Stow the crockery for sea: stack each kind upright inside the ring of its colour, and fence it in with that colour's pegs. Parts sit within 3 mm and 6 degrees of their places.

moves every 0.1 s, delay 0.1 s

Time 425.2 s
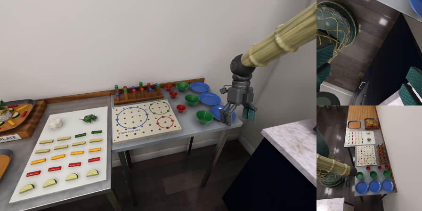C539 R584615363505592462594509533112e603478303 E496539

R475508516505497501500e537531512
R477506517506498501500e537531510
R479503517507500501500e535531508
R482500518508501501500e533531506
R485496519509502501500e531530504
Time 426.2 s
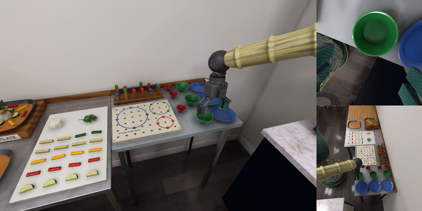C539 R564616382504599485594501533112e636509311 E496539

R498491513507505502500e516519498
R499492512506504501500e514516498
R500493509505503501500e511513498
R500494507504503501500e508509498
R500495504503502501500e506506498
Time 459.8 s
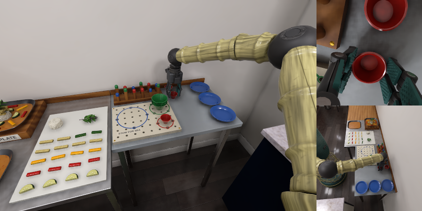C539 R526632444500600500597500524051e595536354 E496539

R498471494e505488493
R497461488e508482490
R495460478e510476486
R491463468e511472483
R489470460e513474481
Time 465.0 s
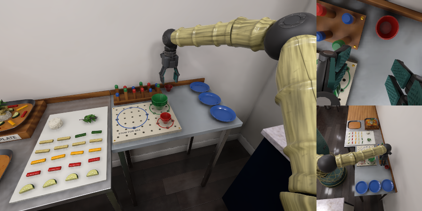C539 R518610447500600499597500524071e588529353 E496539

R503525538e475531517
R502533526e482528513
R501530513e491520508
R500520505
R499509500
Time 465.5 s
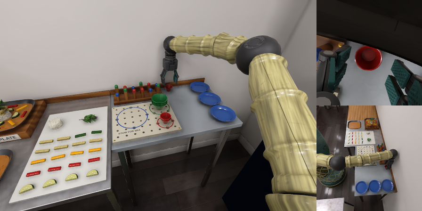C539 R520624465500600499597500524071e576544361 E496539

R499503499
hold
R500500500
R500501500
R499506501
R498512501
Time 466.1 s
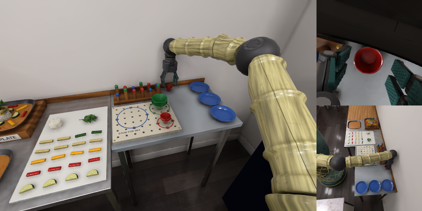C539 R520626465500600500597500524071e576545361 E496539

R498516501
R499515500
R500509500
hold
hold
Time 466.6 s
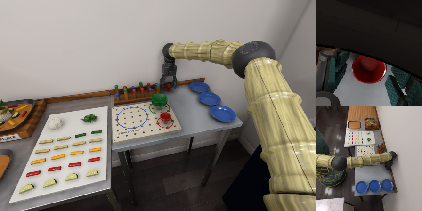C539 R519632466500600500597500524071e575548362 E496539

R500499499500500500477
hold
hold
hold
hold
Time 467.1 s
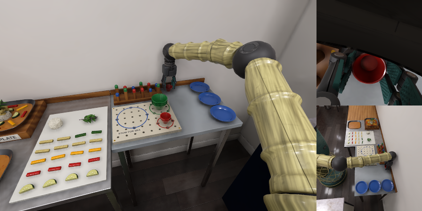C539 R519632466500600500597500524052e575548362 E496539

hold
R500493500500500500495
R500484498
R499471491e508484495
R498462483e514475490
R496461472e520469486
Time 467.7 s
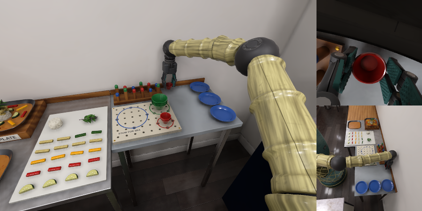C539 R520628465500600500597500524051e577544361 E496539

R495466461
R495474454
R495479450e527469479
R494486448e526474480
R494490447e524477480
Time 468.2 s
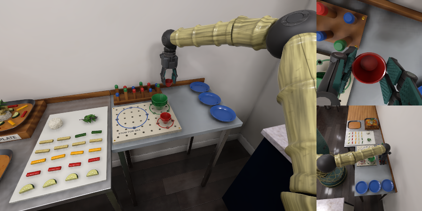C539 R517610443500600501597500524051e590526351 E496539

R494494447e522479481
R494496446e520481481
R494497446e519483482
R495499445e517485482
R494502446e515486483
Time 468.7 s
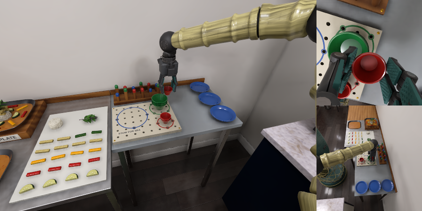C539 R514606415500600501597500524051e602515340 E496539

R494506447e512488485
R494512452e509491490
R495517458e506496494
R497518474e503500499
R499516489e500504503
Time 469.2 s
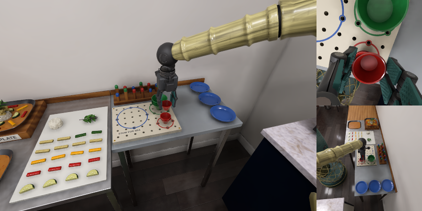C539 R511610391500600501597500524051e607509333 E496539

R499510497
hold
hold
hold
R500504500
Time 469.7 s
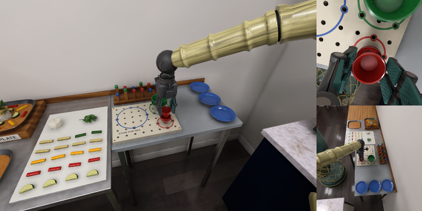C539 R511615386500600500597500524051e607509334 E496539

R500509500
R500513499
R499514499
R499511500
R500507500
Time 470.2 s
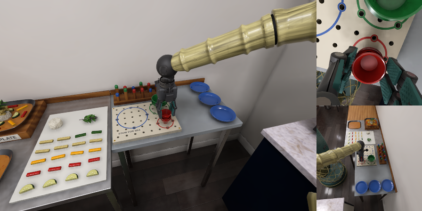C539 R511620385500600500597500524051e606511336 E496539

hold
hold
hold
hold
R500500500500500500515
hold
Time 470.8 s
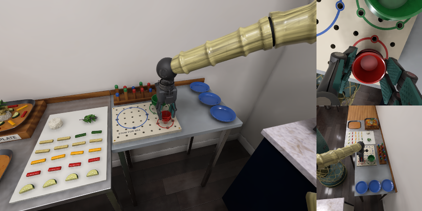C539 R511622385500600500597500524051e606511336 E496539

hold
hold
hold
hold
R500494500501500499500e501499499
R501487500501500498500
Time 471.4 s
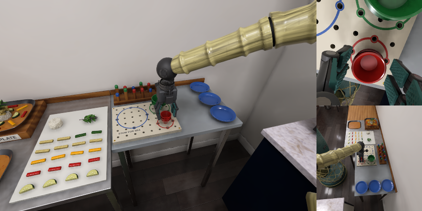C539 R511622385500600500597500524067e606511336 E496539

R506477500501499496500
R512471501502498494500
R524478501504497491500e504484485
R536491502505496488500e505487486
R543504504505495486500e503489489
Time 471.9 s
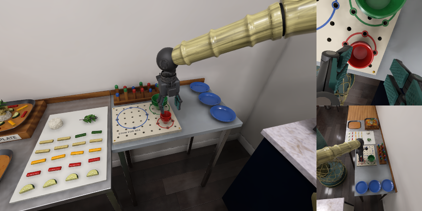C539 R517612386509599504596490526067e607505331 E496539

R545512504506495485460e499491492
R545517503506495484460e497492495
R545518503506495484460e495493497
R545517504506495484461e494494498
R545517503506494483500e493495499
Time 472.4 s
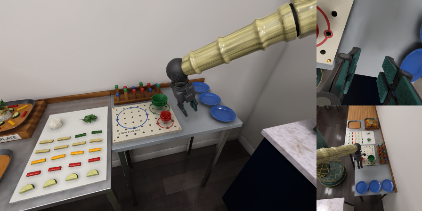C539 R541618388534593516587462532028e608500326 E496539

R544517503506494483500e492497501
R543518503506495484500e492498503
R540518504506496486500e491500505
R534516505506496487500e491502507
R523513504504497491500
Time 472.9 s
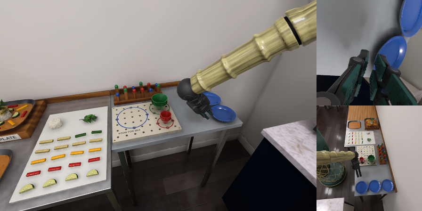C539 R564627389556577529569437534014e605499327 E496539

R514510503502498495500
hold
R502501500
hold
hold
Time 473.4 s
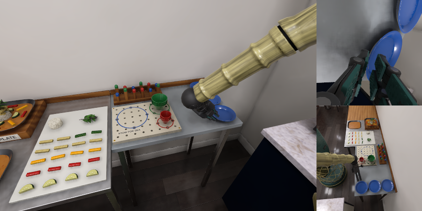C539 R571631391562571534562429533014e603500329 E496539

R502503502
R505506505
R507508506
R507509505
R507508503
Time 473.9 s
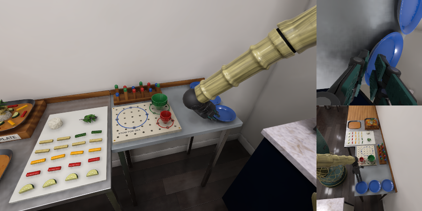C539 R574633393562571534562429533014e603502330 E496539

R506507503
hold
hold
R499499500500500499486
hold
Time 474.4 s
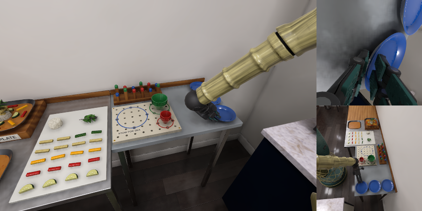C539 R576636394562571534562429533014e604503331 E496539

R500500500500500500500
hold
hold
hold
R499494500e504498497
R497486500500499500500e504493493
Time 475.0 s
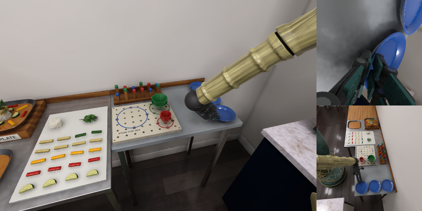C539 R576636394562571534562429533006e604503331 E496539

R490474499500498500500e500485488
R481465497500498499500e493480486
R469464496500497499500e485479489
R460469496500495499500e479482493
R454476496500495500500e474485498
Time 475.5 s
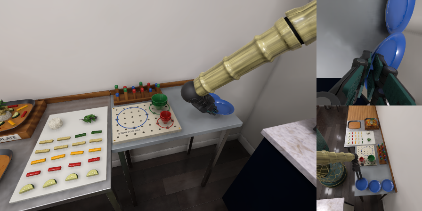C539 R568623393561571536561430536006e602496326 E496539

R451481495500495500500e470488502
R450485495501495500500e468491504
R449488494501495500500e467493505
R449491495500495500500e466495506
R449492495500495500500e465496506
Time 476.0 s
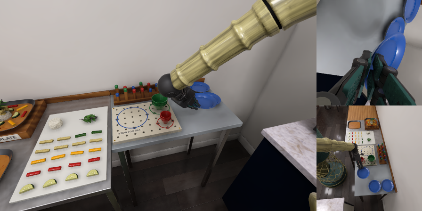C539 R542613390557571542558429541006e587490326 E496539

R448494495500494500500e464498506
R448495494500494500500e464498506
R448496494500495500500e463500506
R448497495501495500500e463501506
R448498494501494500500e463503505
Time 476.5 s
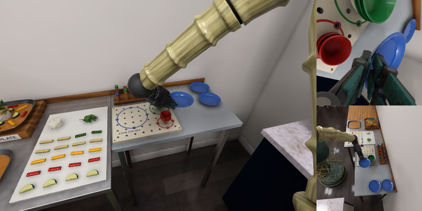C539 R514609388553571547553430547006e567489330 E496539

R448499494500494500500e463503504
R449501494500495500500e462505504
R448503495500495500500e461507504
R448506495500495500500e461509504
R449509495501494500500e461511505
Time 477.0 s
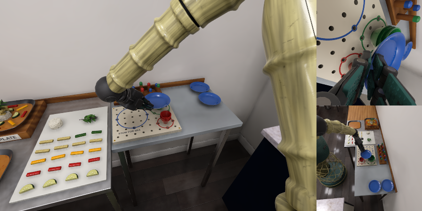C539 R488610385548571551549430552006e546491332 E496539

R452515494501494500500e461514506
R455521495501495500500e461517506
R463528496500496500500e465521507
R474532497500497500500e471522508
R487528499501498501500e482517507
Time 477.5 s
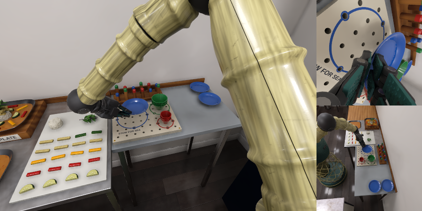C539 R461619382543571556543430556006e525500336 E496539

R496518500
R500508499500499500500
hold
hold
hold
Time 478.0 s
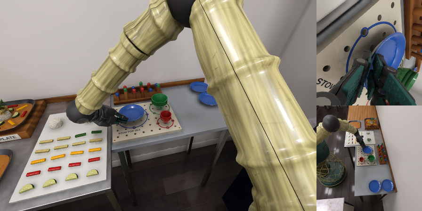C539 R457628382542571557542430557006e520505338 E496539

R501502499
R501505499
R501506499501500499500
R500505499
R500503499
hold
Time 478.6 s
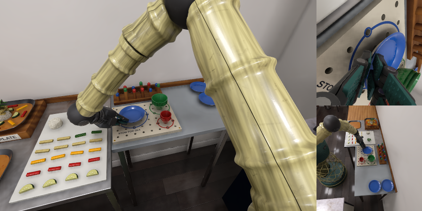C539 R457630382542571557542429557006e518506338 E496539

hold
hold
R500500500500500500510
R500500500500500500508
hold
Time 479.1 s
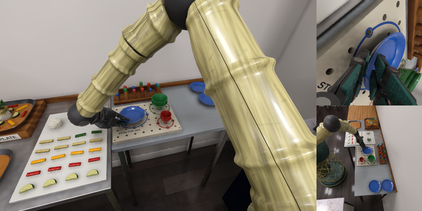C539 R457631382542571557542429557017e518506338 E496539

hold
hold
hold
R497495496
R494488491
R493477485e503487492
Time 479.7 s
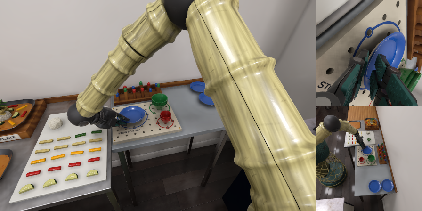C539 R457631381542571557542429557015e518506338 E496539

R497469483500501500500e509482490
R514469492500503500500e520480491
R531473504500504500500e531480494
R543480514500506500500e537485498
R548486520500507500500e538489500
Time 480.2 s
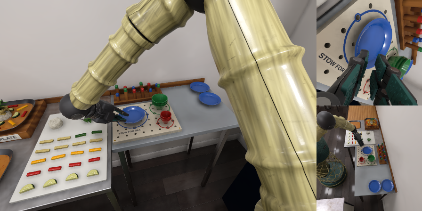C539 R459618376543571556543429556015e526497334 E496539

R548491522500506499500e538493502
R548492523500506499500e537494501
R548492522500507500500e536495500
R549492522500507500500e537496500
R549492522500506500500e536497499
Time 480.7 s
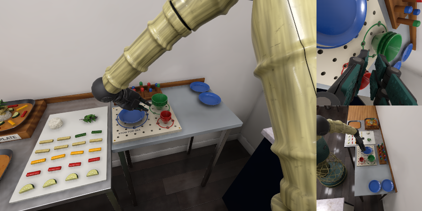C539 R487611388550571550550429550015e547492334 E496539

R548492522500506499500e534498498
R548492522500506499500e533499498
R548493523500507500500e533500497
R548495523500507500500e531501498
R548499522500506500500e529504500
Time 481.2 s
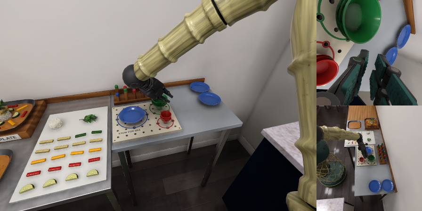C539 R511607399555571544555430545015e566492333 E496539

R547506523501505499500e527507502
R546512523501505499500e524512505
R544519522500505500500e522514507
R542523521500504500500e520516509
R540527520500503499500e518519511
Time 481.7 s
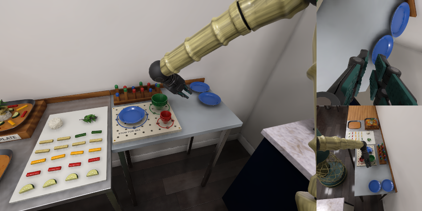C539 R539611412560571537560430538015e581496334 E496539

R538530520500502500500e516521512
R534532518500502500500e513521512
R530530516501503500500e510521512
R521523512e507516509
R512514507e504510506
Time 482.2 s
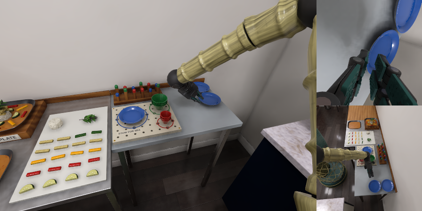C539 R560627423562571534562430534015e589507340 E496539

R505505502
R501501500
hold
hold
R502503502
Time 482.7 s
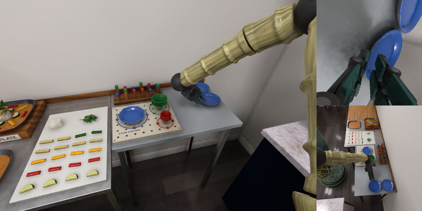C539 R563631425562571534562429534015e591510342 E496539

R504505505
R505508507
R506509506
R506508504
R505505503
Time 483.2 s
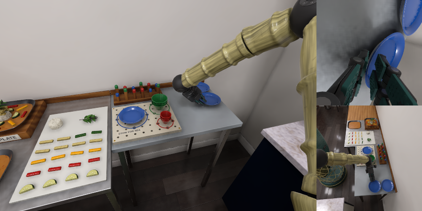C539 R566635427562571534562429534015e591513343 E496539

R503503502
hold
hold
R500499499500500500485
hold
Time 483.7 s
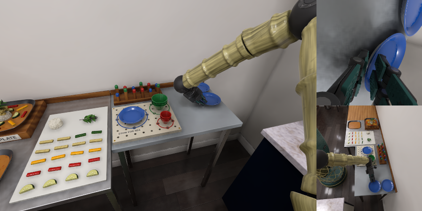C539 R567636428562571534562429534015e591514344 E496539

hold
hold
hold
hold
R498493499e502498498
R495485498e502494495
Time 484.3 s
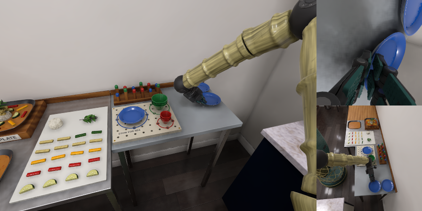C539 R567636428562571534562429534006e591514344 E496539

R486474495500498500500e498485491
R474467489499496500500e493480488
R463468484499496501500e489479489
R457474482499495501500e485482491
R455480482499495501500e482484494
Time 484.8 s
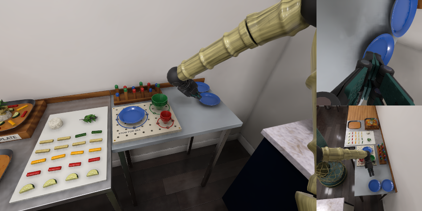C539 R554622423559572537561430538000e590506339 E496539

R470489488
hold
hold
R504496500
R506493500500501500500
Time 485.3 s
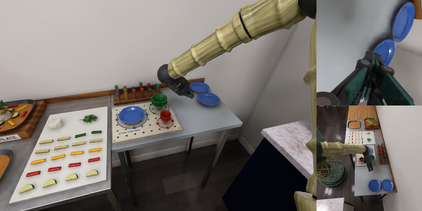C539 R544618419557573538560431541000e584501337 E496539

R515504502501503499500
R526520505501505499514e508512507
R532531510501505499500e510519511
R532532512501505499500e509521513
R523525510
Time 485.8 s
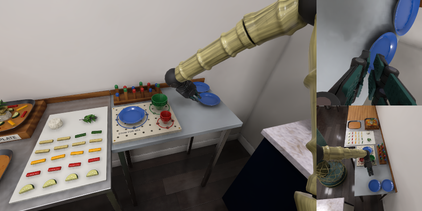C539 R555624421560571536562430536010e588505339 E496539

R513516507500502500500
R506507503
hold
hold
hold
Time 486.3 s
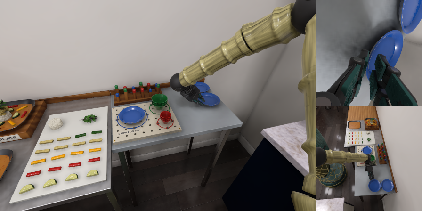C539 R562632424562571533563430534014e589510342 E496539

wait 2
R502502503
R503504506
R505507506
R506508505
R506507504
